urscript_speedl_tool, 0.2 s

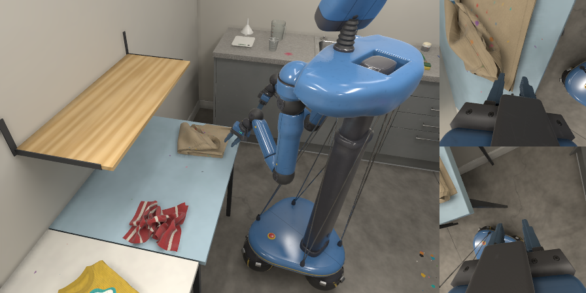R 264 1015 1639, -35 94 4, 34 9 94, 40. L 79 1022 1320, -54 83 12, 81 55 -18, 35. Base. Camera 1851, 2 62 78, 100 -2 0

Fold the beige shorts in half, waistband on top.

speedl(in_tool([0.000, 0.000, 0.000, 0.00, 0.00, 0.00]), a=5) # right
rq_move(146) # right
speedl(in_tool([-0.003, 0.002, -0.002, 0.03, 0.00, 0.00]), a=5) # left
rq_move(159) # left
set_base([0.000, 0.000, 0.00])
